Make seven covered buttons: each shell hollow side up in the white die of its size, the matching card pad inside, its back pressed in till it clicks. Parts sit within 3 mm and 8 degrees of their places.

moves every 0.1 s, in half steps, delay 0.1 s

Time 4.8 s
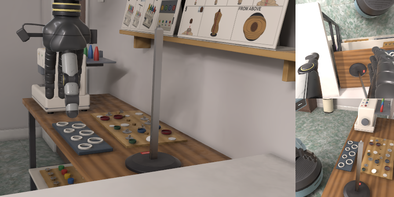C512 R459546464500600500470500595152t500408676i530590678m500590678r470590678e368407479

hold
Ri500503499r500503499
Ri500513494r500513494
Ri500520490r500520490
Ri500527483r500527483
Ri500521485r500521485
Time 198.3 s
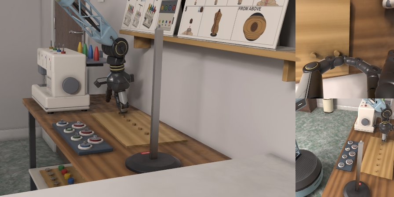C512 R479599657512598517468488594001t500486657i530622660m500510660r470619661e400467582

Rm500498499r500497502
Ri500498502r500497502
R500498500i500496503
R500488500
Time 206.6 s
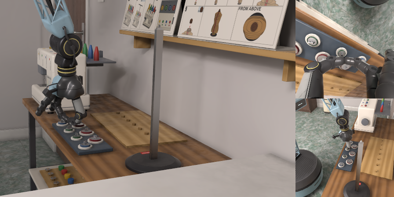C512 R438593579500598520419488557000t500488658i530615665m500508660r470615665e398427519

R500508500i500498501
R500508500t500501499i500497502m500497498r500498501
R500510500i500496502r500499501
R500512500i500496502
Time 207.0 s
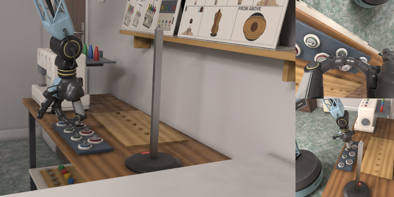C512 R439594579500598520419488557000t500489656i530612667m500508660r470611667e399428520

Rm500498499r500498501
Rt500500501
Rt500499501
R497508500i500501500m500498499r500501500
hold
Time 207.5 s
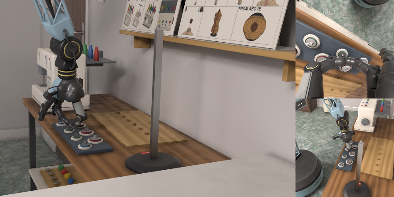C512 R439595579500598520419488557000t500489655i530609668m500508659r470609668e399428520

R499506501
R500502500m500499500
R499498499t500499502
R499494499r500500499
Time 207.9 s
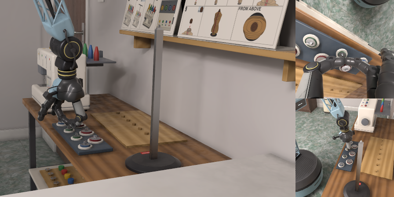C512 R439594579500598520419488557000t500488656i530610668m500508659r470610669e399428520

R500492500
R500490500
R500492500
Rt500501500m500498499r500501500
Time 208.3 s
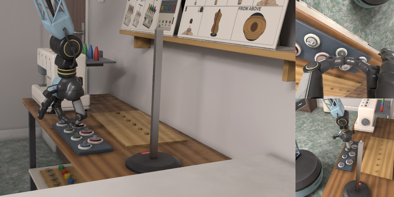C512 R439593579500598520419488557000t500487657i530610668m500508659r470610668e398427519

hold
hold
R500496500t500499500i500502499m500501500r500501499
R500492500t500490501i500507495m500511501r500506495
R500488500t500483501i500512491m500520501r500512491
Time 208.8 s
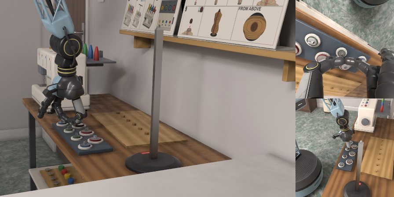C512 R439592579500598520419488557002t500485657i530612667m500511660r470612666e397427519

R499480499t500478502i500512490m500523500r500511492
R496464499r500508494
R490446496r500504497
R483430492t500496500
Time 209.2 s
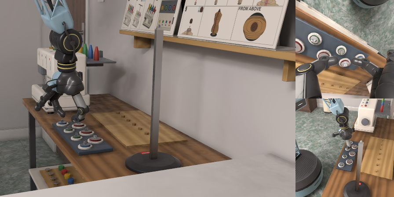C512 R438586579500598520419488557042t500466659i530623658m500532660r470624658e393421517

R478420488
R477426490t500500499
R481440491
R486460495
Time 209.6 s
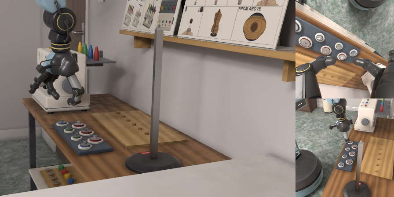C512 R433569576500598520419488557046t500464658i530624657m500534660r470624658e382410512

R493476496t500501500
hold
R499498499
hold
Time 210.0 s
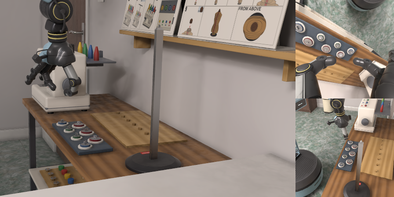C512 R432566576500598520419488557046t500465658i530624657m500534660r470624658e380408511

hold
hold
hold
hold
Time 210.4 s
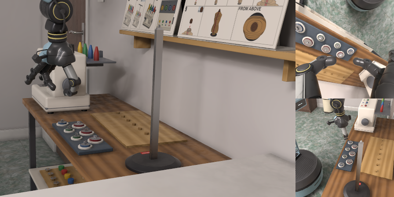C512 R432565576500598520419488557045t500465658i530624657m500534660r470624658e380408511

hold
hold
hold
hold
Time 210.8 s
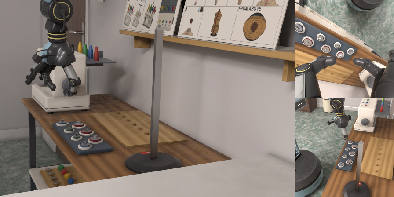C512 R432565576500598520419488557045t500465658i530624657m500534660r470624658e380408511

hold
hold
hold
hold
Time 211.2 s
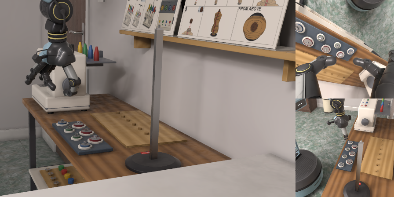C512 R432565576500598520419488557045t500465658i530624657m500534660r470624658e380408511

done
